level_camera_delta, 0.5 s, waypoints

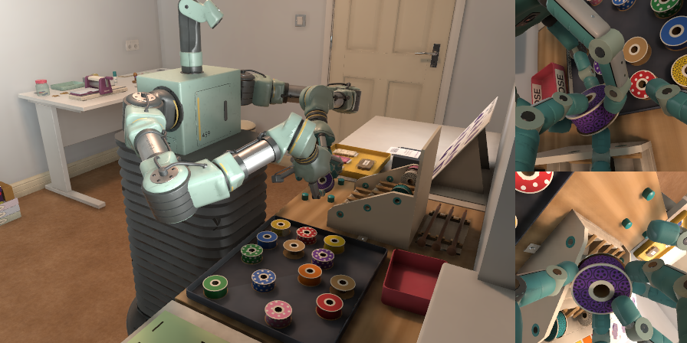R 169 427 956, 38 71 60, 14 -68 72, 48, tips 0 -32 146, 28 16 146, -28 16 146. L 163 419 986, -3 66 -76, -93 27 26, 49, tips 0 53 147, 19 -11 148, -20 -11 148. Base. Camera 594, 0 39 92, 100 -1 0

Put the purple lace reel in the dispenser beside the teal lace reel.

R500500500500500500503t500498500i502501500m499501500 L500500500500500500483t500500500i490503497m510503497 B500500500
